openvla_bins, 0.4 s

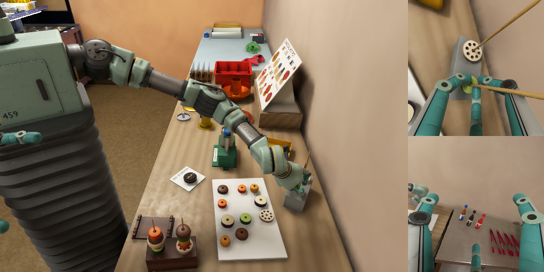R -302 58 376, 98 15 -12, -19 67 -72, 142, tips 0 -82 147, 71 41 147, -71 41 147. L 337 171 910, 61 43 66, 73 -63 -26, 16, tips 0 14 147, 15 -10 149, -14 -7 147. Base. Camera 764, -2 -82 -57

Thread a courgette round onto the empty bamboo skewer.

128 128 128 128 128 128 255 128 128 128 128 128 128 128 128 128 128 125 126 128 128 128 67 128 127 128 124 130 127 131 128 129 128 128 128
